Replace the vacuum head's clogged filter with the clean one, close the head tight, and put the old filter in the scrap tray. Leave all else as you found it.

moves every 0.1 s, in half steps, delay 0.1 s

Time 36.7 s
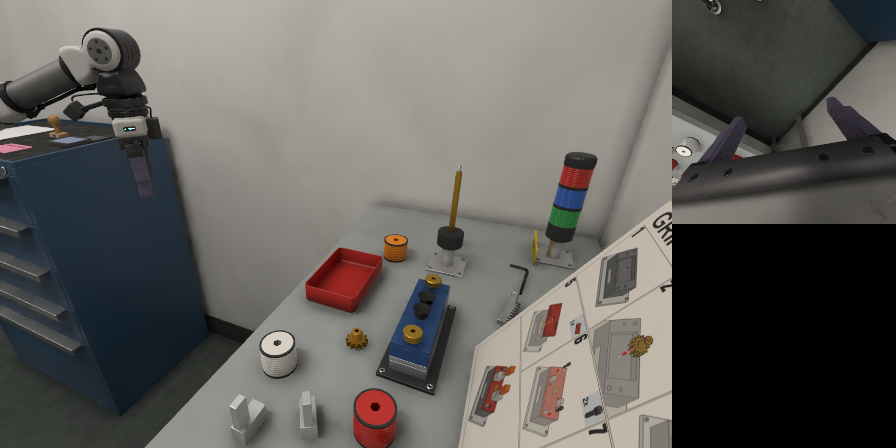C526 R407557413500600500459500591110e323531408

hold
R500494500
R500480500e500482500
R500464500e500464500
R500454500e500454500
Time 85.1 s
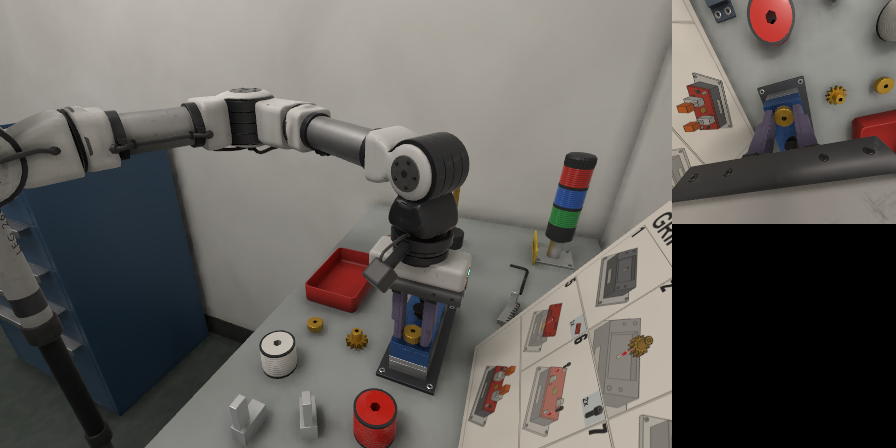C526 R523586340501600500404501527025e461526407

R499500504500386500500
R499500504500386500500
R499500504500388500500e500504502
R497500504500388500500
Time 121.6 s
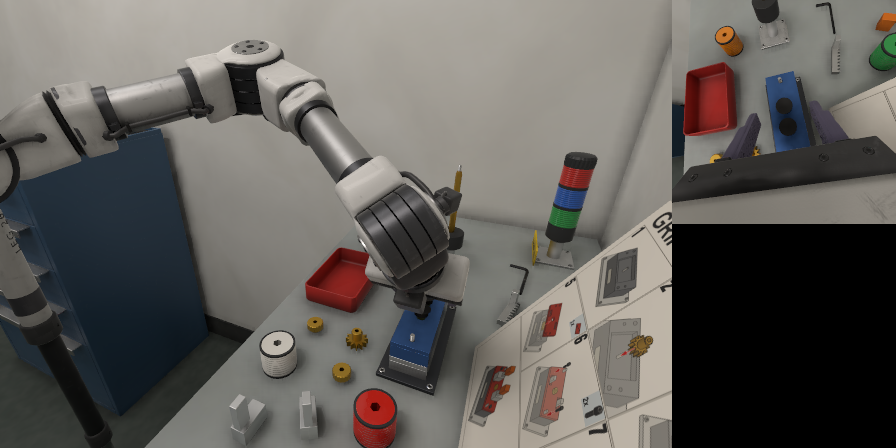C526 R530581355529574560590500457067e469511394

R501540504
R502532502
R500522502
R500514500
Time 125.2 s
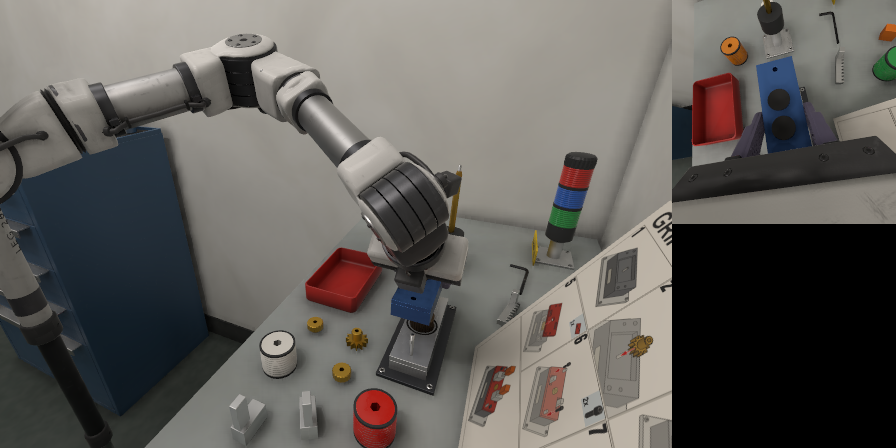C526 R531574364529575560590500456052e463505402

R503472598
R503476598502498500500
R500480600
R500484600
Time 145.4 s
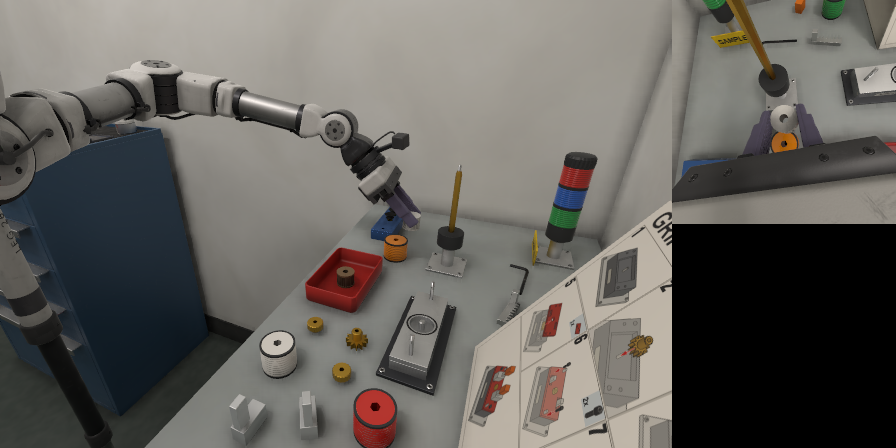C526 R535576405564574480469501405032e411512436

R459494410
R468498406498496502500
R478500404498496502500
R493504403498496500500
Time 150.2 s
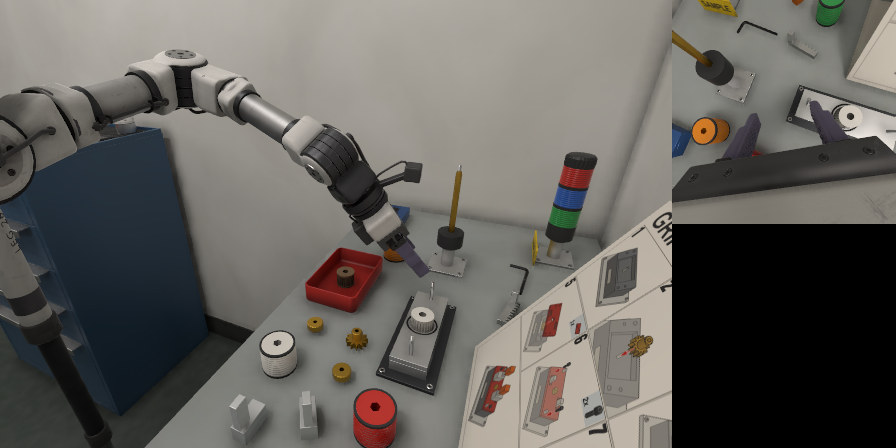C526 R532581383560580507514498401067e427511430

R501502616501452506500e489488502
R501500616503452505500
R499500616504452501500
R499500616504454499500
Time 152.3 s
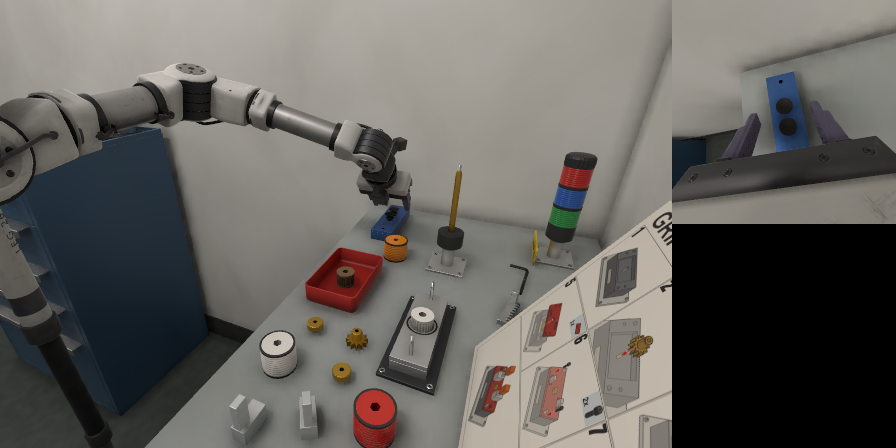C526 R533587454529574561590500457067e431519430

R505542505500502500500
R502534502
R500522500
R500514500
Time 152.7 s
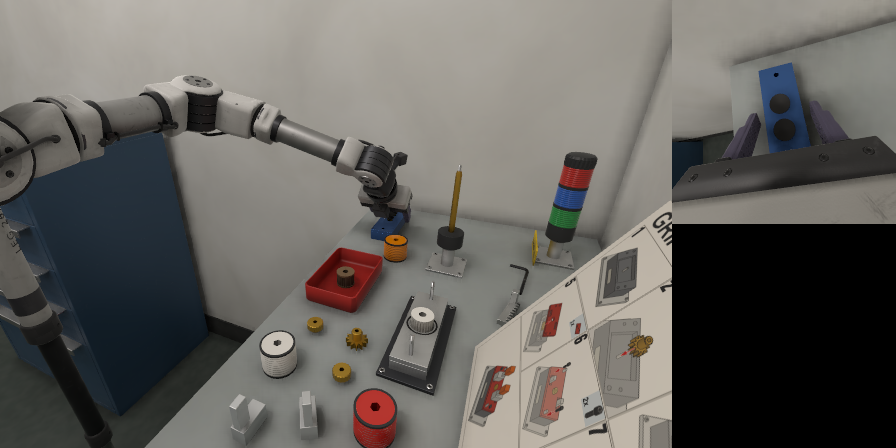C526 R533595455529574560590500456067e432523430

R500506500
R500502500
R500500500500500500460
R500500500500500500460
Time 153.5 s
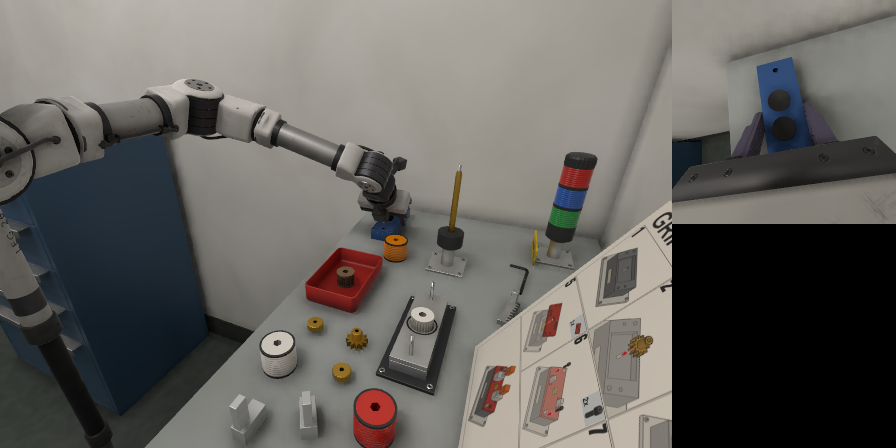C526 R533597455529574560590500456052e432524430

R500500500500500500490
R500500500500500500490
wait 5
R500488500
R500472498
R501448496500500500500
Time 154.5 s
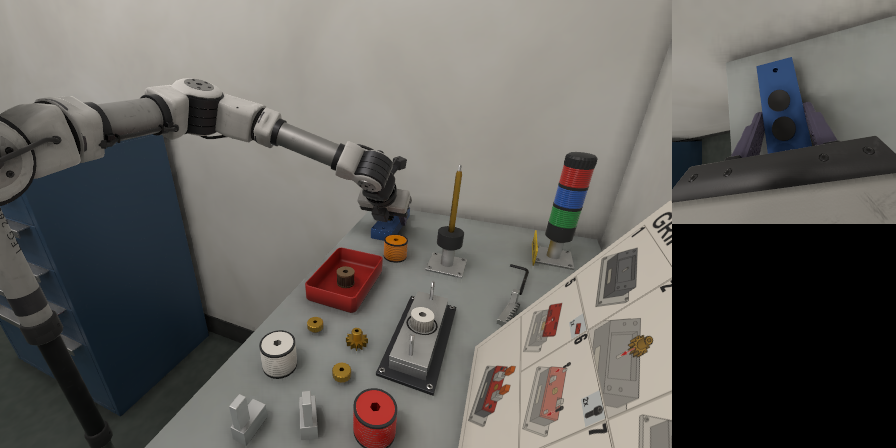C526 R534595455529575560590500457052e431523430

R496434489
R490436467
R485446444e494460499
R483456421e499462496
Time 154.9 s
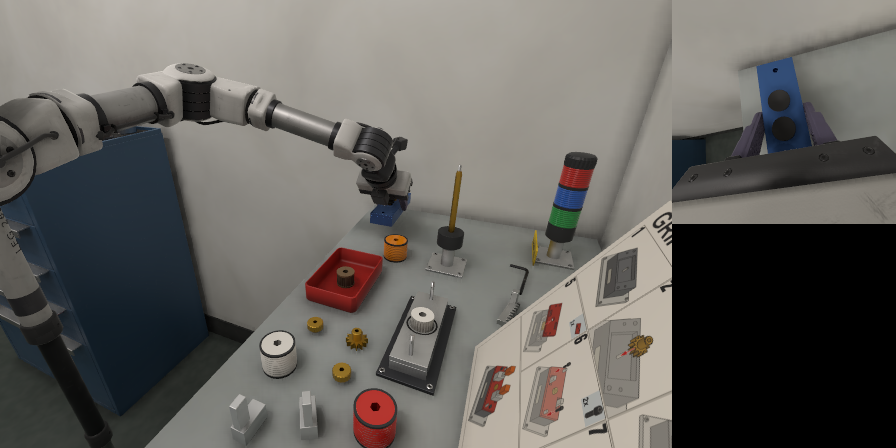C526 R532584450529575560590500456052e430517430

R479464410e505468493
R478470404e508472491
R481472402
R485474399
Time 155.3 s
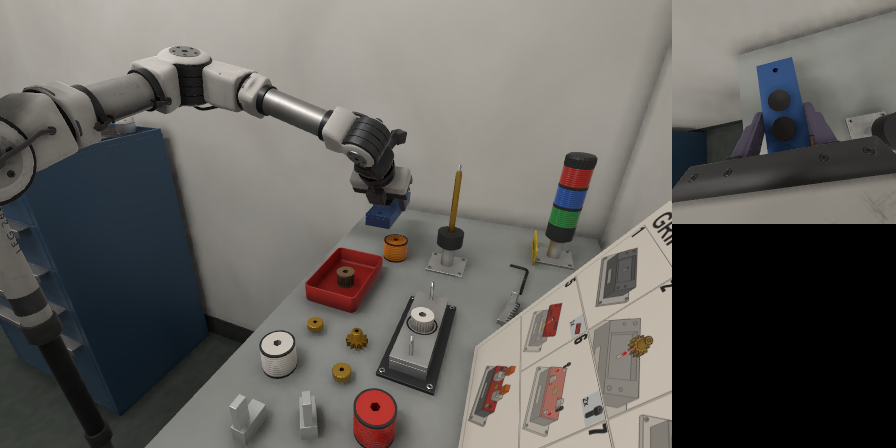C526 R527576428529575560590500456052e431509428

R487476400
R490480398
R494484397
R498490396
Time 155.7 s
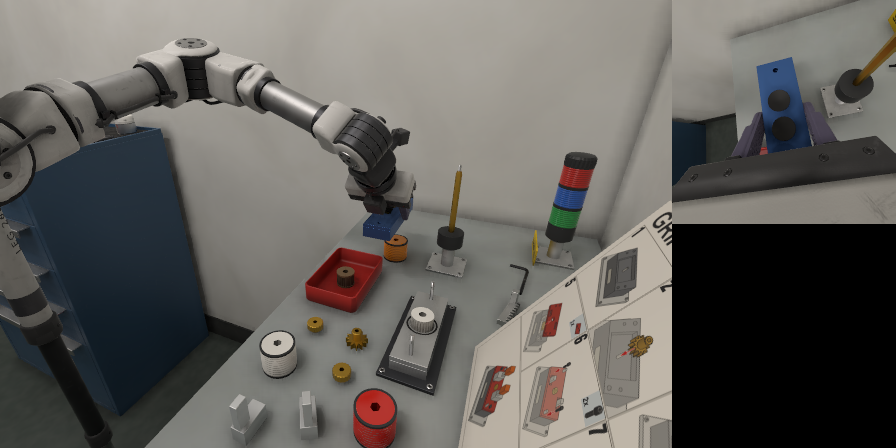C526 R525573409529575560590500456052e435507426

R502492396500500498500
R504496397
R509500396
R513504396
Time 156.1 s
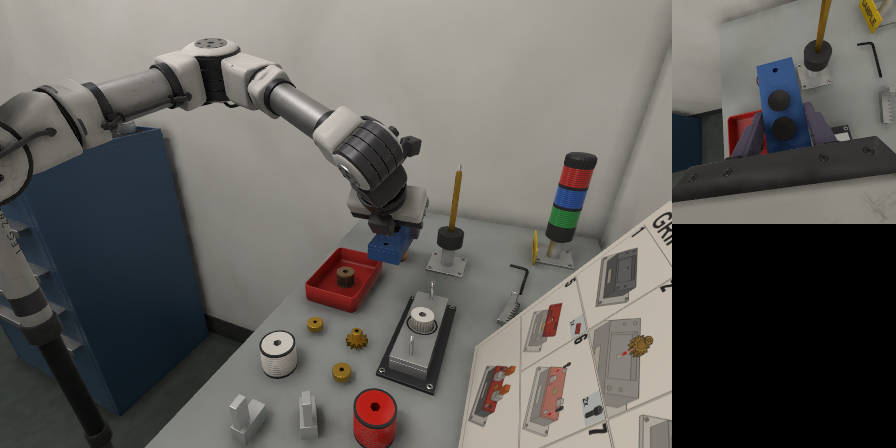C526 R526572385529574560590500456052e451508415

R514506399
R516510401e563494429
R516512407e558480422
R515514425e545492436
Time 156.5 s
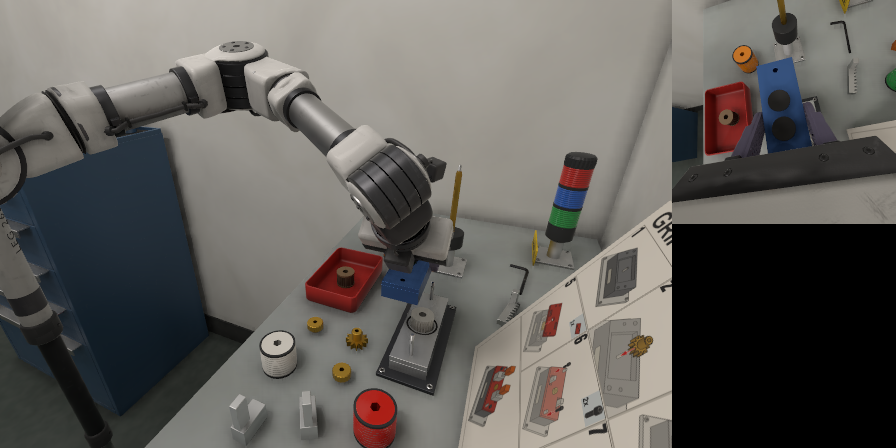C526 R529574364529574560590500457052e464507401

R510520449e531512459
R505520475e516514479
R500514490
R498506498
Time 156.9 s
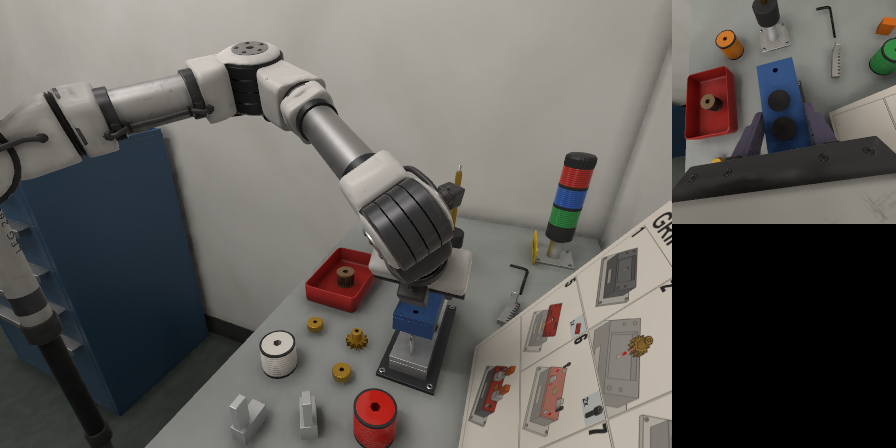C526 R531578357529574560590500457052e468509395

hold
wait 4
R498500500
R498504500502500500500
R498506500
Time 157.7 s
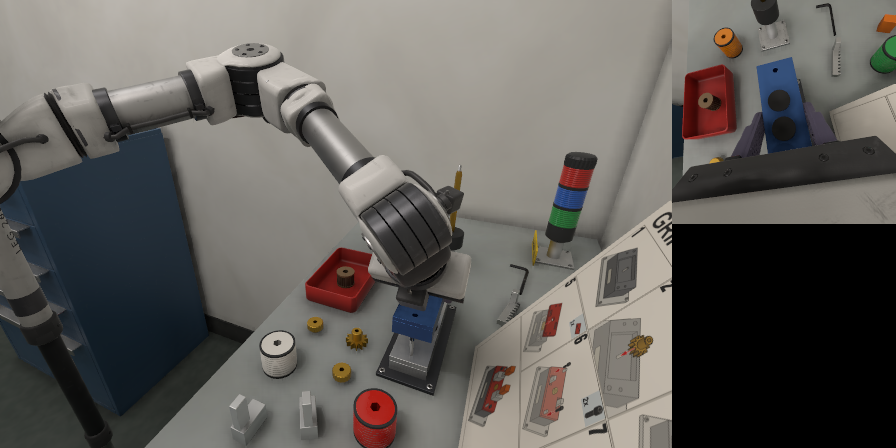C526 R530580357529574560590500456052e468510395

R500508498
R500508498
R500504500
R500500500
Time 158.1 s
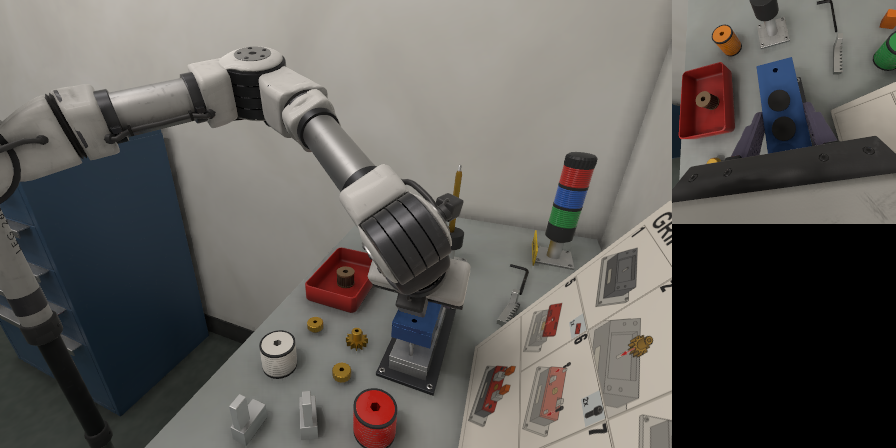C526 R531581356529574560590500457052e469511394

hold
hold
hold
R498502500
R498510500
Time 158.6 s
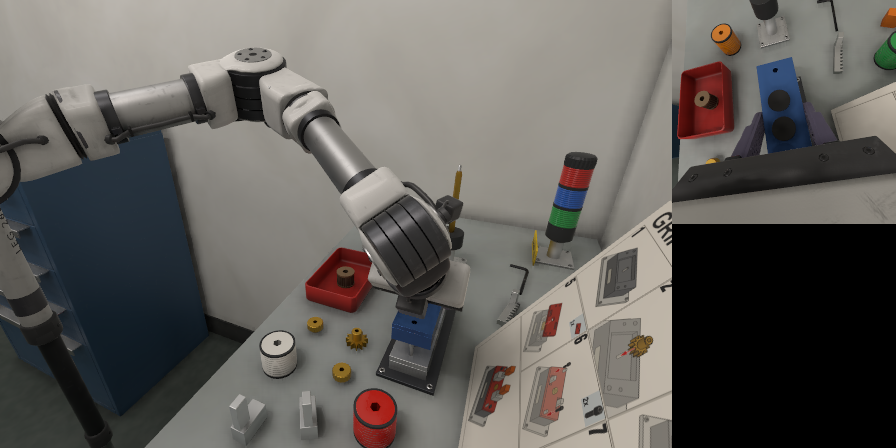C526 R531582356529574560590500457052e469512394

R498520500
R500524500
R500524500
R498520500
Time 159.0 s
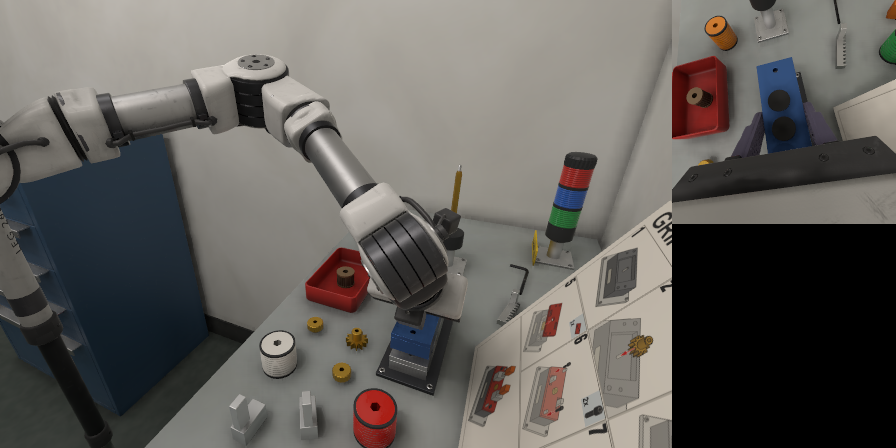C526 R531587356529574560590500457052e470514394

R498512498
R500506498
hold
hold
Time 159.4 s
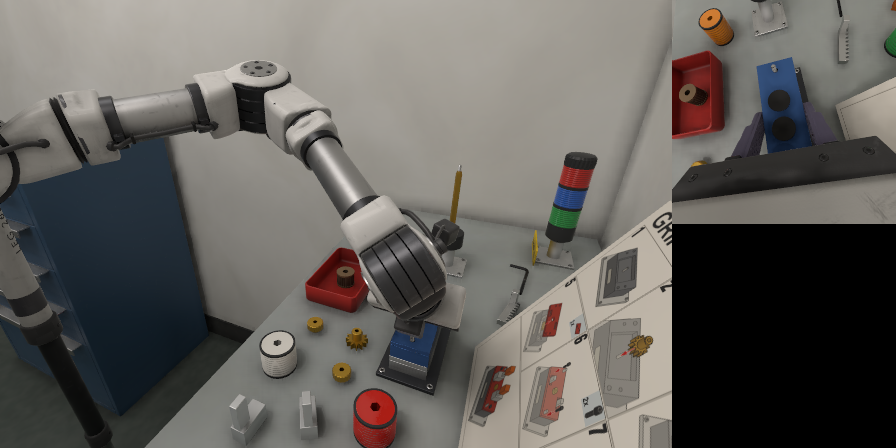C526 R531590356529574560590500457052e470516394

R500502500500500500515
R498502500500500500514
hold
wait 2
R500500500
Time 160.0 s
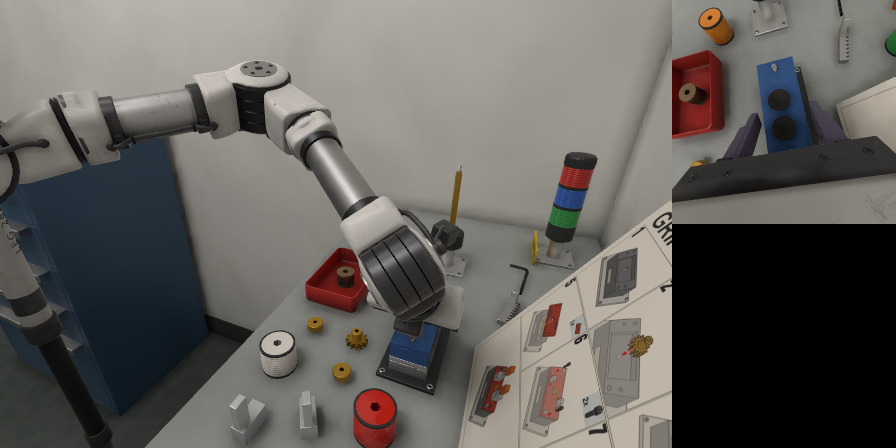C526 R530590356529574560590500457066e470516394

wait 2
R500486500
R500468500
R491448494497504505500
R478436485494510511476
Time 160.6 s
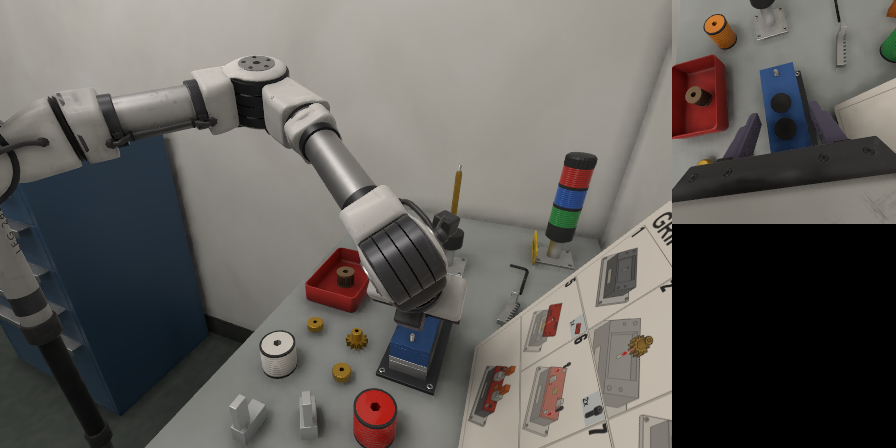C526 R530584356529575559589501455066e469512395

R455436471487520522500
R431446456481530533500
R413460456476536538500
R402474468474540538500
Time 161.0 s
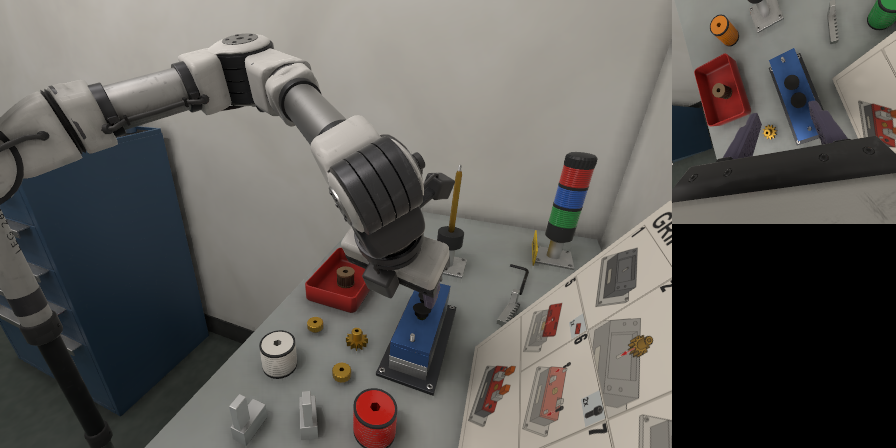C526 R516572348522587544577512437054e463506401

R403498497470544537500
R407524524469546535500
R419546549467546530500
R435558560468544526500e394572591
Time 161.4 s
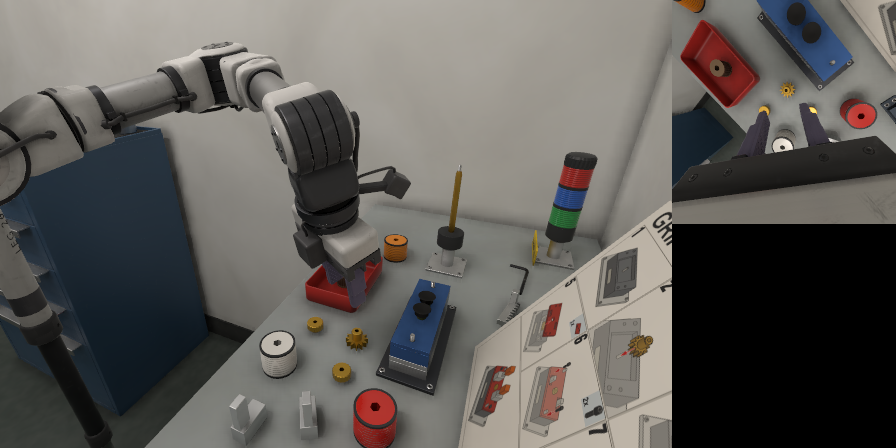C526 R497576352510598518548511413042e446512419

R452564558471538523500
R465562544476532516500
R480548527486518509500
R492532511495508503500
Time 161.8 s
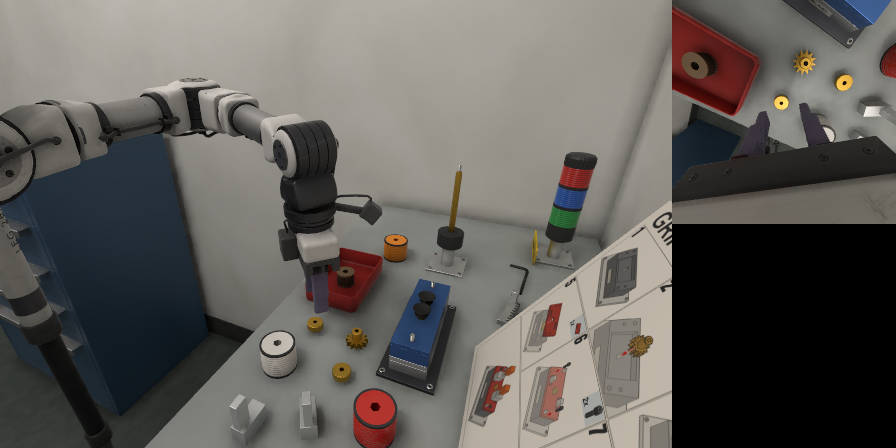C526 R489588361500600500527500404042e430524430

R500516502
R500504500500500500500
R500500500
hold
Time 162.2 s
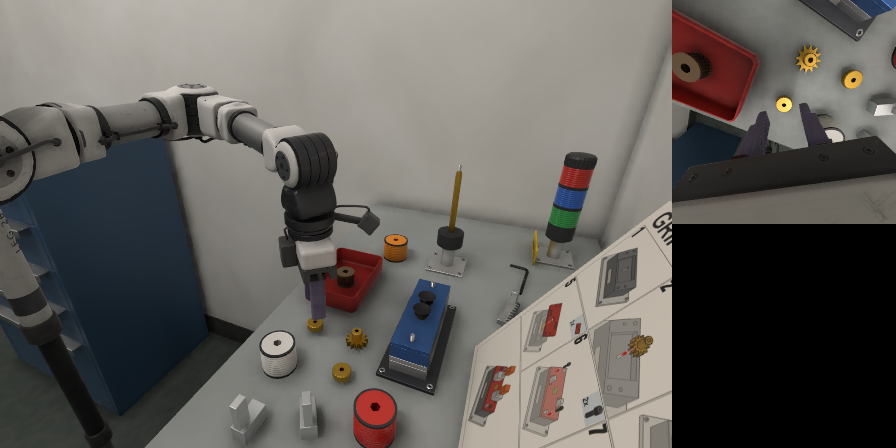C526 R489590362500600500526500403042e430525430

hold
R500508500
R498518500
R498528500
R498536500
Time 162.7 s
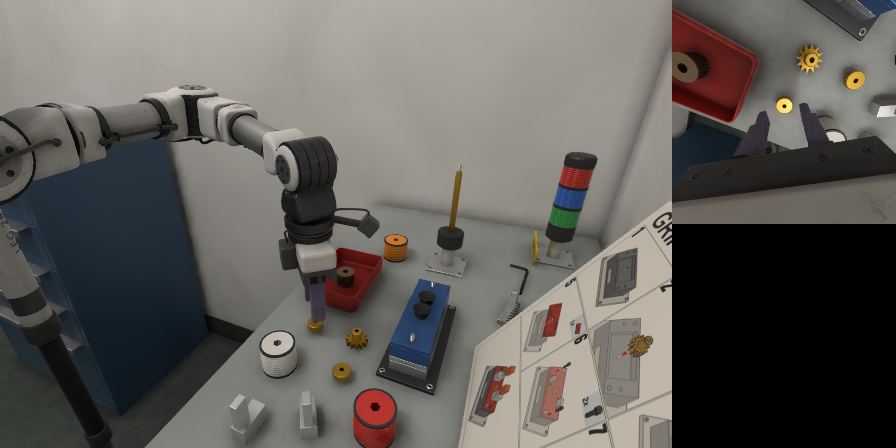C526 R488592362500600500526500403042e430527430

R500534500
R500528500
R500520500
R500512500
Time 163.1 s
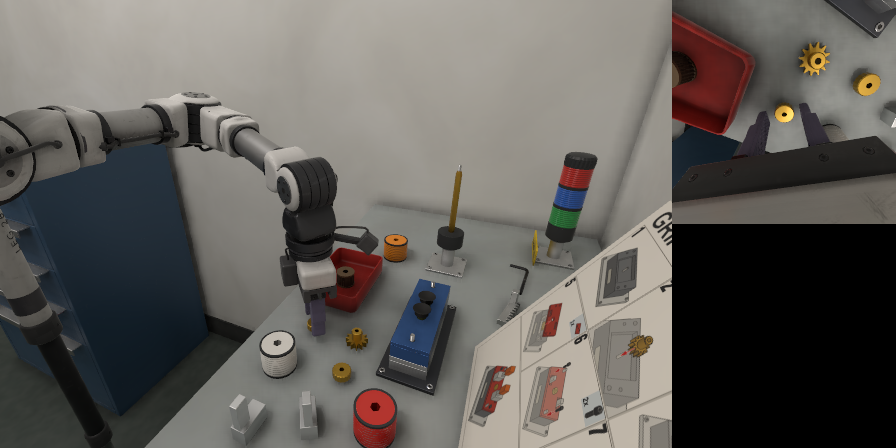C526 R488599362500600500526500403042e430529430

hold
hold
R500500500500500502460
R500500500500500502460
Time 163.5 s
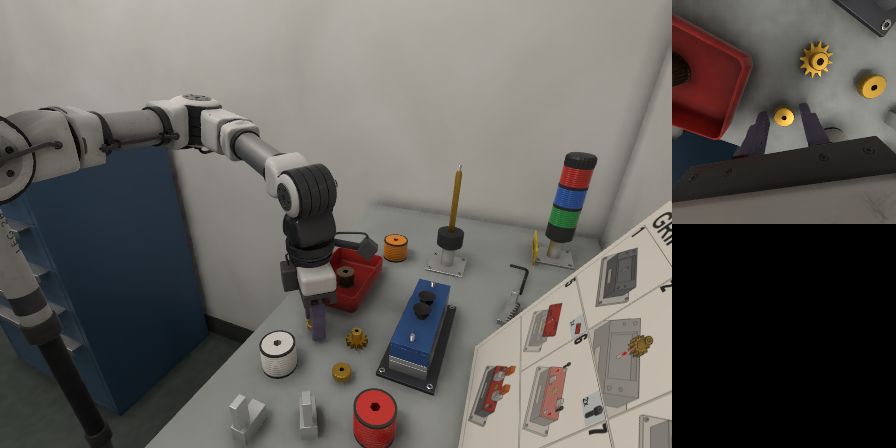C526 R488600362500600500526500403042e430530430

R500500500500500500460
hold
R500500500500500500461
hold
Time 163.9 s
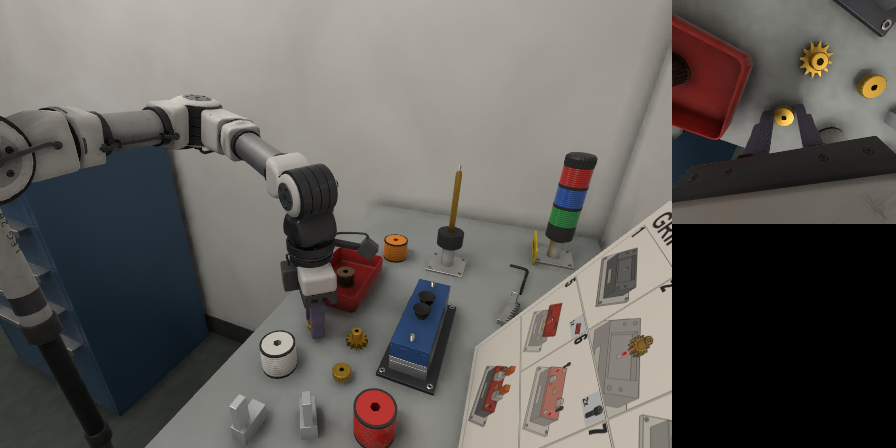C526 R488600362500600500526500403025e430530430

hold
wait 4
R500488500
R500474500
R504456503500496500500
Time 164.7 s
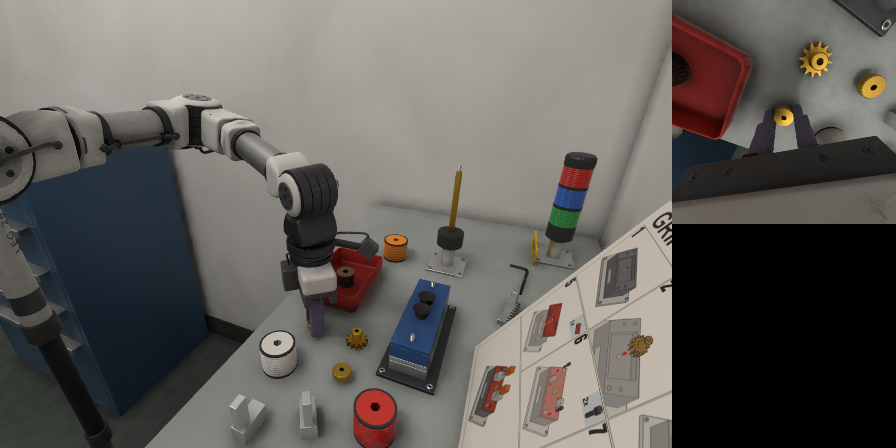C526 R488599362500600500526500403024e431530430

R512444502500488500500
R529446506502468500500
R547460507502446500500e525490489
R563474511500430500500e529496485
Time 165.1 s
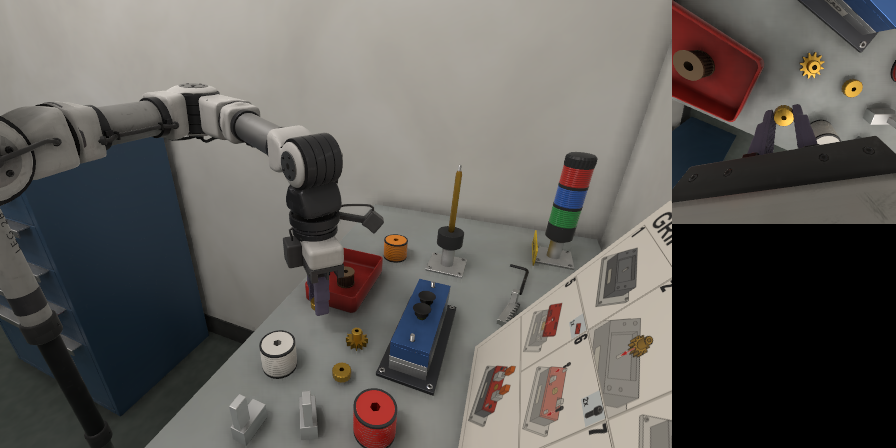C526 R491589362500600500537500407024e432524430

R573482513500420500500
R577484513502416500500
R577486513502414500500
R575486513500414498500
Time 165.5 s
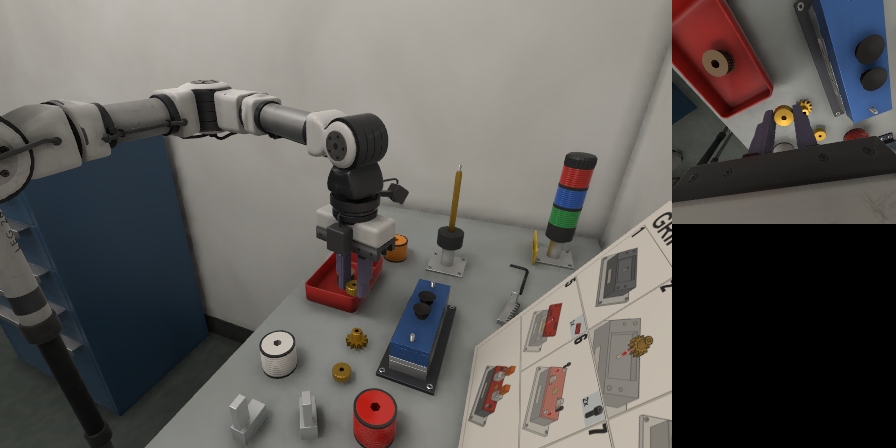C526 R506584365499600500581501442024e440523425

R575486513500414498500
R577486513502414498500
R575486513502416498500
R571488512500422498500
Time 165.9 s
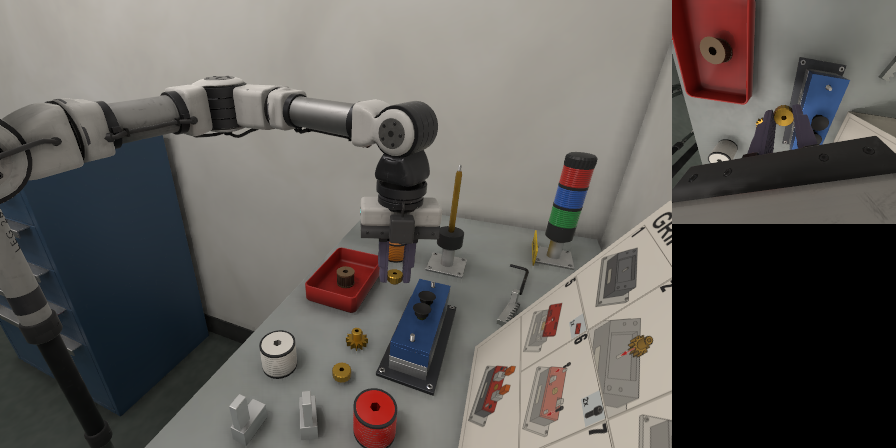C526 R523581367499600500600501502024e449521419

R563492511500430498500
R544504507502450500500
R525516505502470500500
R512518502
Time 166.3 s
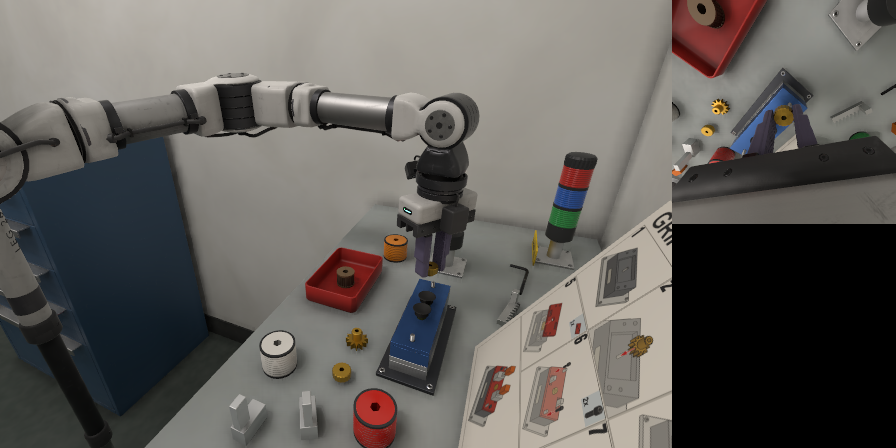C526 R536579369499600500587501550024e456520412

R502514500500496498500
hold
hold
R500500500
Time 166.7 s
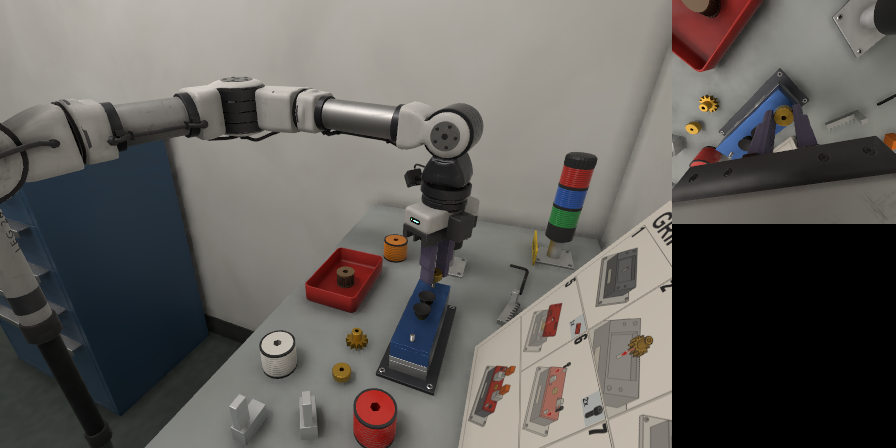C526 R537582370500600500583500555024e457521411

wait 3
R500500500
R500504500
R500508500498500500500
R500508500
R500506500
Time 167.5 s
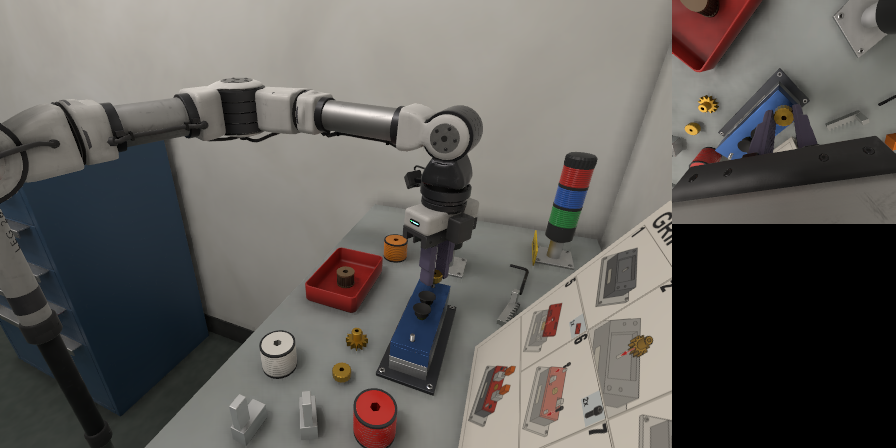C526 R537583370500600500583500555024e457522411

hold
hold
hold
R500504500
R500506500500508500500
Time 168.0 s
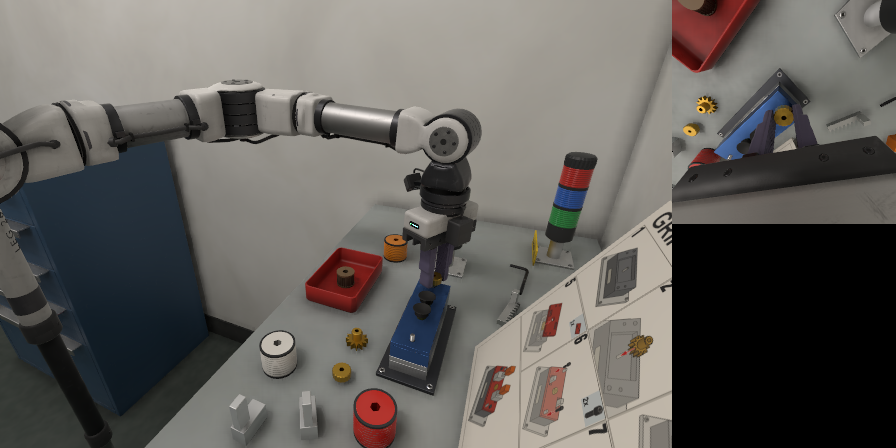C526 R537584370500600499583500555024e457523412

R500506500500548500500
R500504500500590500500e500508500
R500504500500608500500
R500504500500612502500
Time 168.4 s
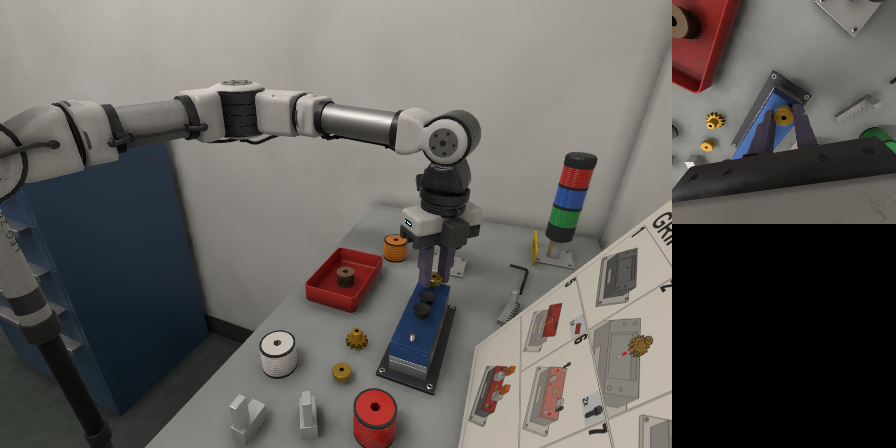C526 R537585370500600500597500525024e457523412

R500504500500614500500
R500504500500616500500
R500504500500614502500
R500504500500614500500
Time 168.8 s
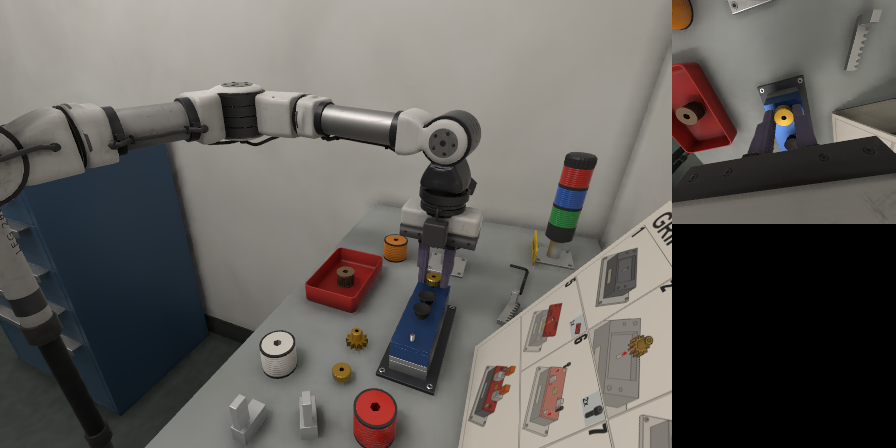C526 R537585370500600500577500436024e457524411

R500504500498614500500
R502504500498614502500e500512500
R502504500500614500500
R502504500500614500500
